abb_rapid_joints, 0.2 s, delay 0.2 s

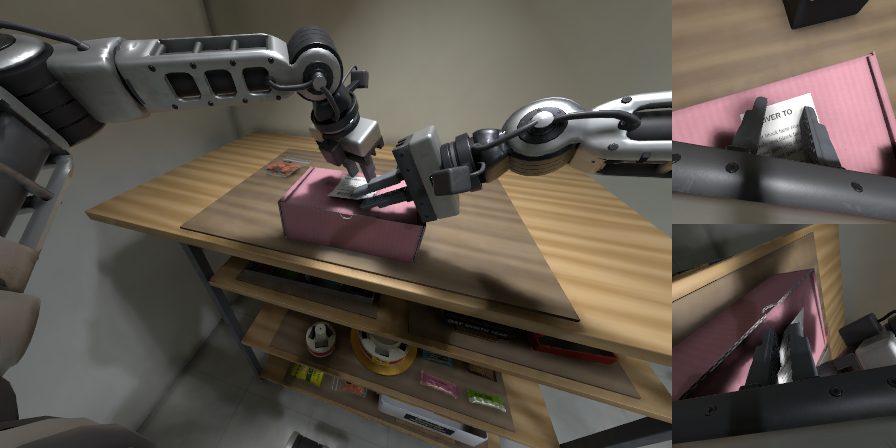R joints 118 29 -112 105 -32 24 47, 427 82 113, 7 85 -53, 4 52 85, 13. L joints 115 40 -99 102 -90 67 38, 524 111 105, 48 -23 -85, -44 -90 -1, 35. Torso joints 268. Base. Camera 121 28 295, 75 25 -61, 32 -95 0
T_ROB_R: MoveAbsJ [117.5,29.0,-112.0,104.7,-31.9,24.3,46.8], vmax, fine, tool0;
T_ROB_R: g_MoveTo 13.0;
T_ROB_L: MoveAbsJ [114.9,40.3,-99.3,102.2,-89.7,67.2,37.8], vmax, fine, tool0;
T_ROB_L: g_MoveTo 35.1;
Set_torso [268.0];
Set_base [0.0,0.0,0.0];

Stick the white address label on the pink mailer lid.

T_ROB_R: MoveAbsJ [119.0,33.1,-111.3,106.1,-31.3,27.6,46.3], vmax, fine, tool0;
T_ROB_L: MoveAbsJ [114.7,40.3,-99.5,102.0,-89.7,67.1,37.7], vmax, fine, tool0;
T_ROB_L: g_MoveTo 35.2;
Set_base [0.2,0.0,0.0];
